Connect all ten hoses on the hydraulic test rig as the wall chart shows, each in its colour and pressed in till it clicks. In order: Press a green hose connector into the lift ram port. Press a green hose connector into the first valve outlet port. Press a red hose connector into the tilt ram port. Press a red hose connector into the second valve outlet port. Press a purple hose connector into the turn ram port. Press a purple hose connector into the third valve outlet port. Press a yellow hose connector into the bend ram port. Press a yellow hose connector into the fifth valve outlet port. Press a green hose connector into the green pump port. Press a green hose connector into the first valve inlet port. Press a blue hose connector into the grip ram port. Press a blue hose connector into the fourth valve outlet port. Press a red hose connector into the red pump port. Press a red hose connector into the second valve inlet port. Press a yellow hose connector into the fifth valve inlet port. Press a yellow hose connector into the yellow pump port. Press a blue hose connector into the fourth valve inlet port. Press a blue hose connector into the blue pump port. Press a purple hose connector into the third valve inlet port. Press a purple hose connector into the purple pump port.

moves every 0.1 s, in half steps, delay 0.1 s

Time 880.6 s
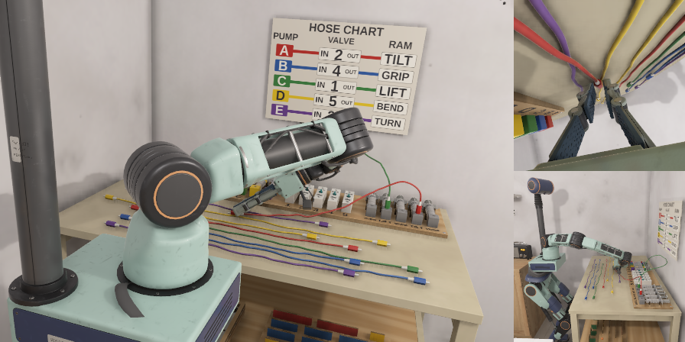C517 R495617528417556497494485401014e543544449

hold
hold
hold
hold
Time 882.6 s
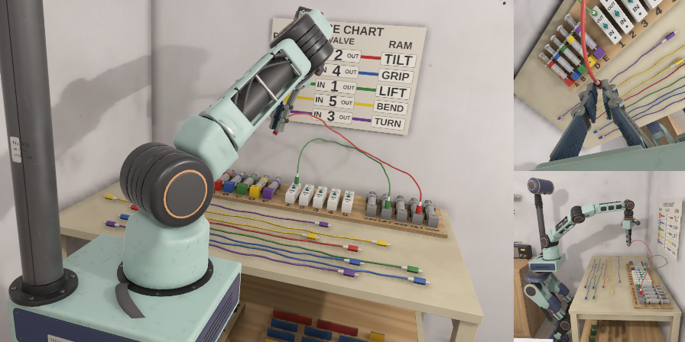C517 R518558549484598512572519433011e519504454

R565456554529468466500
R576476558530468465500
R575512554530468468500
R567546545529472469500e536494457
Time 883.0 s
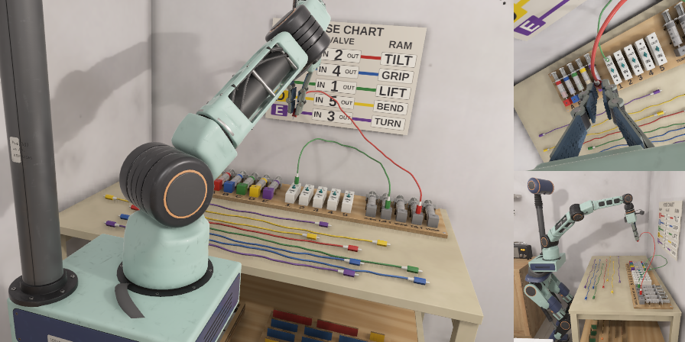C517 R532548560504595531590511457011e517501453

R552584528525484480500e541498453
R538612512520494490500e542510460
R525626501517500495500
R516624497514502498500
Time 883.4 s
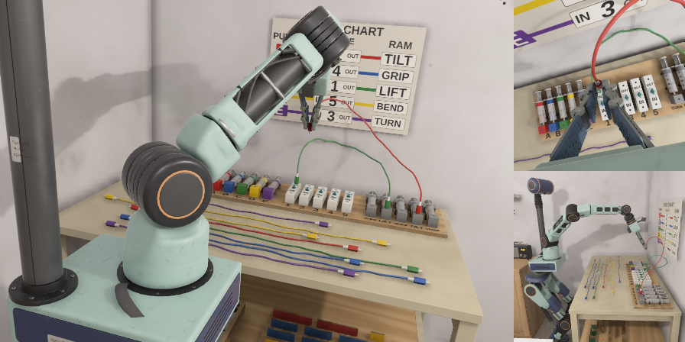C517 R543564567513586549596502471011e525502445

R510612493511500498500
R507594493507500499500
R504574496
R503566497501502501500
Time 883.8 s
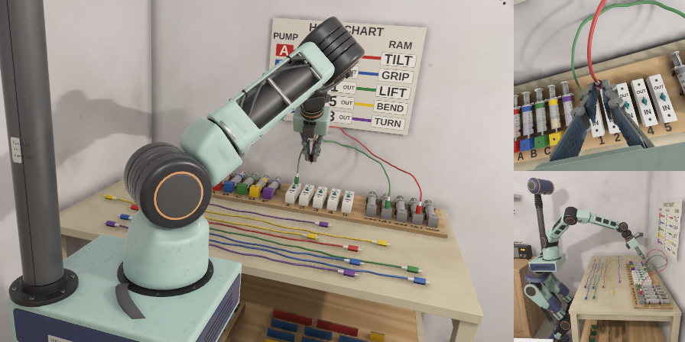C517 R546587567515581556596502471011e531506442

R500556497e517526507
R500544497e517526504
R501526499
hold
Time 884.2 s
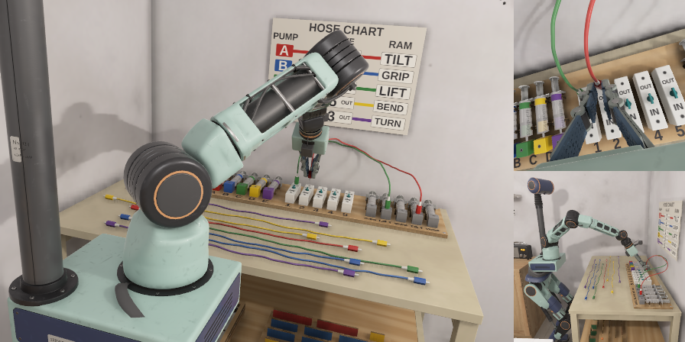C517 R547599566515581557596503471011e533511444

hold
hold
R500506500
R499510499
